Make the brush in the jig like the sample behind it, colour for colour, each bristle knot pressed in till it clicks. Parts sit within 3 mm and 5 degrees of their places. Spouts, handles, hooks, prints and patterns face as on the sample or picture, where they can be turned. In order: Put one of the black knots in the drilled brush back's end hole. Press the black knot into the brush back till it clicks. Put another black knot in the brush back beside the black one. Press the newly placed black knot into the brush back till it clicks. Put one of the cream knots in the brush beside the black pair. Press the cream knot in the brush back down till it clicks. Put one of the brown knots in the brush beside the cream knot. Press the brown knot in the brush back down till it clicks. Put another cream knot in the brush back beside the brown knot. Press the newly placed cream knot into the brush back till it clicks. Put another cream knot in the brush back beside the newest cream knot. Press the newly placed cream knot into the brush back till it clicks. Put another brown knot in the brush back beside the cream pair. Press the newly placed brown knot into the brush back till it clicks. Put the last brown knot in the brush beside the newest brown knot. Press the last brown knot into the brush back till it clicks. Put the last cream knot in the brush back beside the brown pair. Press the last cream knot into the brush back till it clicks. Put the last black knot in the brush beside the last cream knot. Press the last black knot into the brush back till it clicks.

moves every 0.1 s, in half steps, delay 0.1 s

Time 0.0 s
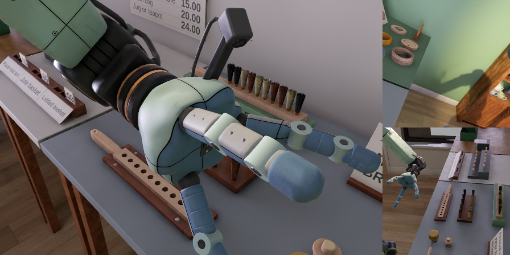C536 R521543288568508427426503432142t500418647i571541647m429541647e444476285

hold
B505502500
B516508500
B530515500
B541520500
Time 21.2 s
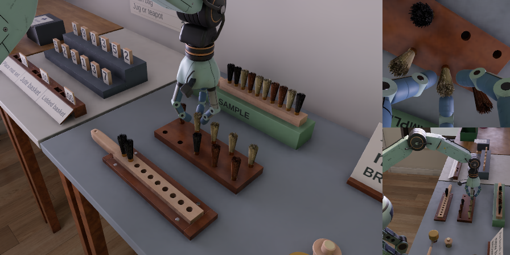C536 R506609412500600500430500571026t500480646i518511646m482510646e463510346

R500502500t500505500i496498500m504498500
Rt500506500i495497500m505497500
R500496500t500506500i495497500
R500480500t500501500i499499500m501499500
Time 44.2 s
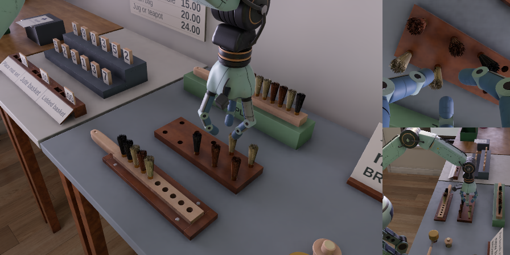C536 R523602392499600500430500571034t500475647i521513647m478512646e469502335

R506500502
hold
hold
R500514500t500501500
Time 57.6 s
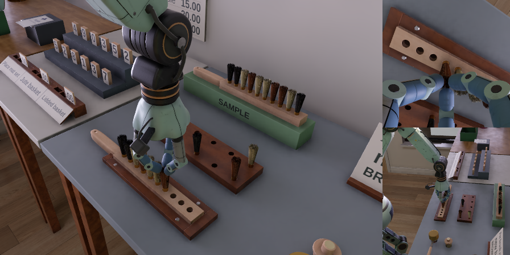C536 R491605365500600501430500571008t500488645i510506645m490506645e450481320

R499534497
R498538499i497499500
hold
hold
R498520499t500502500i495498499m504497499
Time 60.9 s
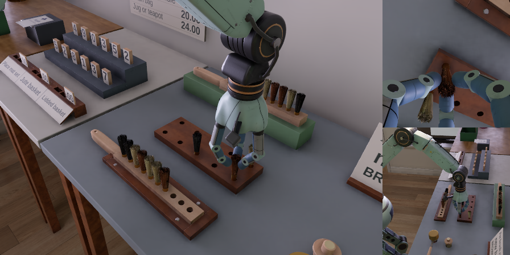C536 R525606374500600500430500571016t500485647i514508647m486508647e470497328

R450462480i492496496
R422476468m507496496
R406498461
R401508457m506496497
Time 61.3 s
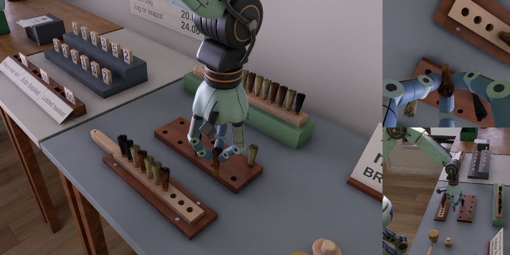C536 R512600368501600500430500571013t500485646i513507646m488507646e461488323

R410512461
R436518472
R467524486
R489518495
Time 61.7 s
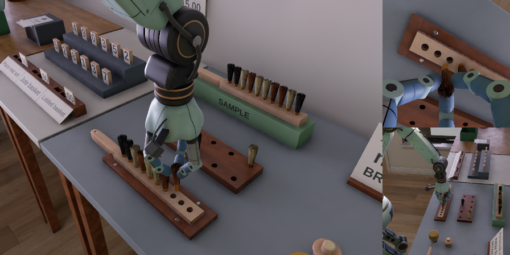C536 R496604361501600500430500571013t500486646i513507646m488507646e452480318

R498506499
hold
hold
R499502502
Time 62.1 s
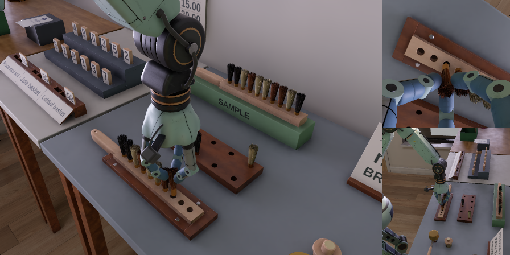C536 R495605361500600500430500571013t500486646i513507646m488507646e452481318

R497504501
R497510501
R498514499
R498518499
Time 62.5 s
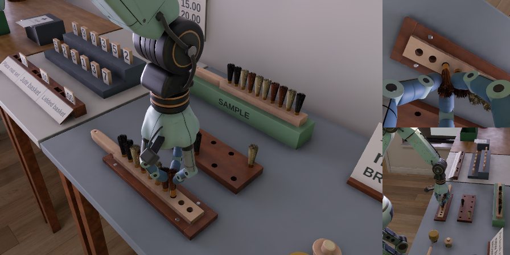C536 R495607361500600500430500571013t500486646i513507646m488507646e452481319

R500516500
R500510500
hold
hold
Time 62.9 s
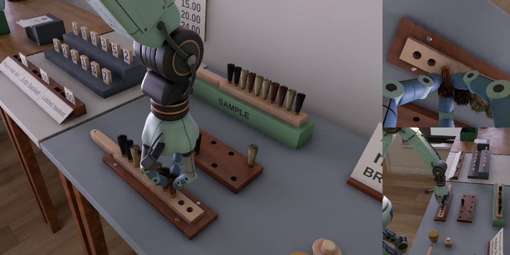C536 R495609361500600500430500571013t500486646i512507646m488507646e453482320

hold
Rt500504499i495497498m504497498
Rt500501499i498499499m502499499
Rt500499500i501501500m499501500
Rt500497500i502501500m498502500
Ri502501500m498501500
hold
R500498500
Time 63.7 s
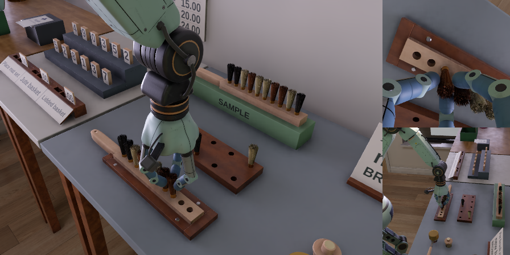C536 R495609361500600500430500571018t500483646i515509646m486509646e453482320

R500488500t500499500i502501500m499501500
R500478500m498501500
R502478501t500499501m498501501
R502482501t500504501i497498501m503498501
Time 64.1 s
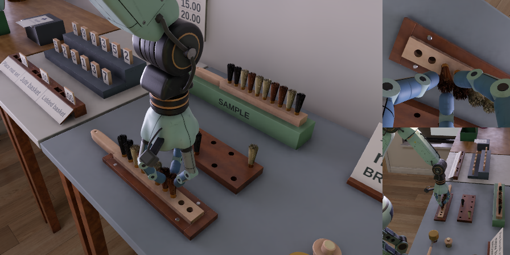C536 R495606361500600500430500571021t500482646i516509646m484509646e452481319

R502488501m503498501
Rt500506500i496498500m504497500
R502502501t500502499m502498499
R500506500t500504498i495497497m505497497
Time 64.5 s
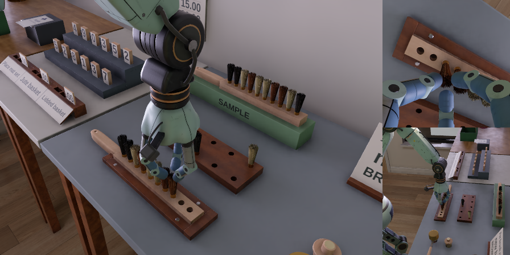C536 R495604361500600500430500571013t500487647i513508647m487507647e451480318

R500512500t500502499i497498499m503499499
R500518500t500503499i496498498m504498498
R500524500m503499499
R498530499
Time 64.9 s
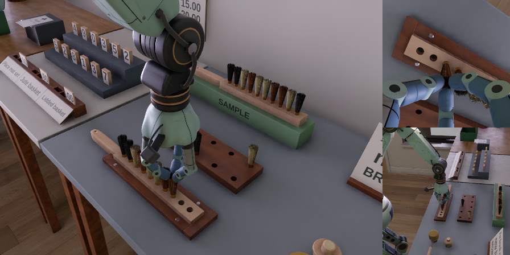C536 R495605361500600501430500571008t500489646i511506645m489506645e452481318

R498534499i498499500
R498536499
hold
hold
R497520501t500505498i494496498m506497498
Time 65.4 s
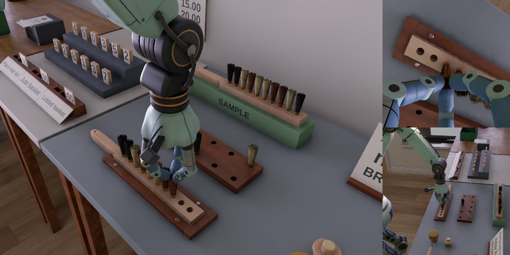C536 R495606361501600501430500571008t500489645i511506644m489506644e452481319

R497504501t500506498i492495497m508496497
R499490502t500501499i497498499m504498499
R505480504t500492501i505503501m495504501
R528474516t500486501i511507501m489507501
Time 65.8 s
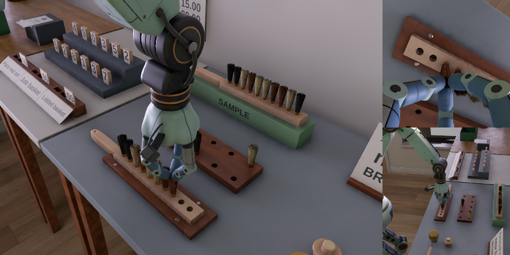C536 R495604361500600500430500571007t500489645i510505645m490505645e451481318

R553480528t500487502i511507502
R576492542m492505501
R588502549
R592506550
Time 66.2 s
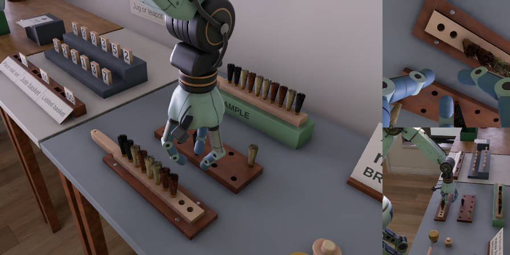C536 R508601368500600500430500571032t500476647i521512647m479512646e456484321

R592506550
R590506550
R584506547
R565504535
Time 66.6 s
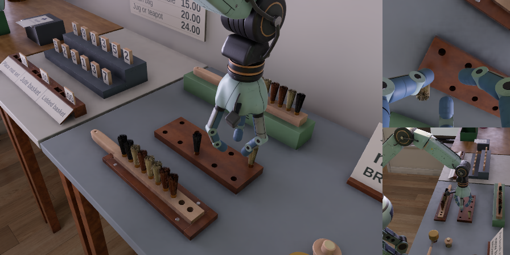C536 R527602379500600500430500571034t500475647i521512647m478513646e469496329

R540502523
R520500510
hold
hold
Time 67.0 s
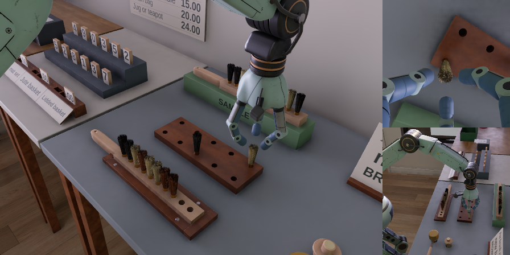C536 R535602384500600500430500571034t500475647i521512647m478513646e475505332

hold
R500514500t500503499i497498499m502499499
R498526499t500506498i493496497m506496498
R498532499t500502499i498499499m501499499
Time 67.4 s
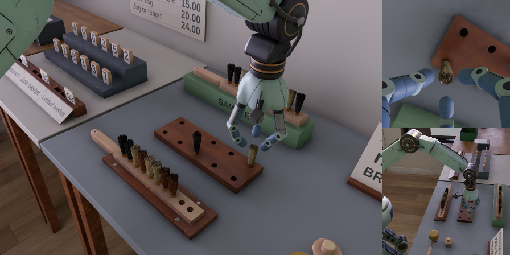C536 R535604384500600500430500571031t500477646i520511646m479512646e475505332

R500528500t500503499i496497499m504498499
R500518500t500502501i499499501m501499501
Ri499499501
R500504500t500502501i498499501m501499501
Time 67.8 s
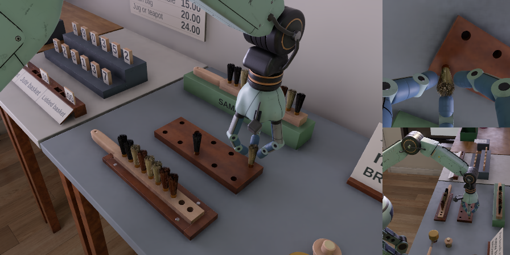C536 R535609384500600500430500571023t500481646i516509645m482510645e476507333

Rt500504501i497499501m503499501
Rt500504500
R500496500t500505500i496498500m504498500
R500480500t500506500i496497500m505497500
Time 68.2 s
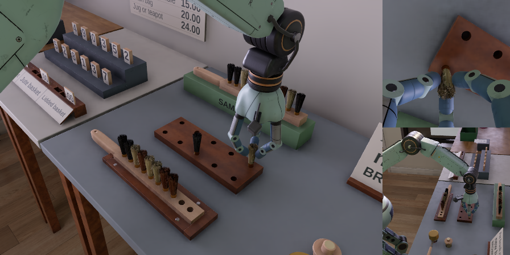C536 R535609384500600500430500571017t500485647i514508647m484509647e476507333

R497464497t500501499i498499499m502499499
R478458485t500504497i494496496m506496496
R456460469t500506496i491495494m509495494
R434474451m508495496
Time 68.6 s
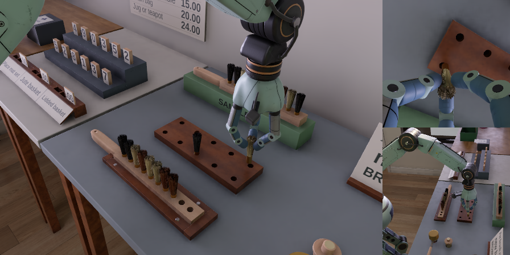C536 R532602381500600500430500571014t500486646i513507646m486508646e474503331

R417492438i493496496
R411504433i493497497m507496497
R411506433
R414508437
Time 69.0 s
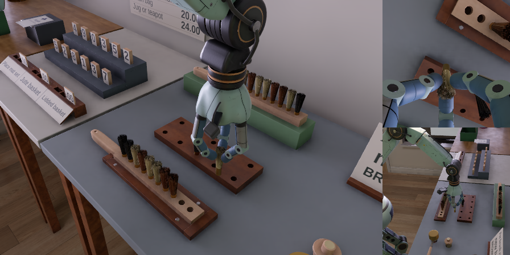C536 R514601368501600501430500571013t500486646i512507646m486508646e462488323

R420510441
R443518459
R472522480
R490516492
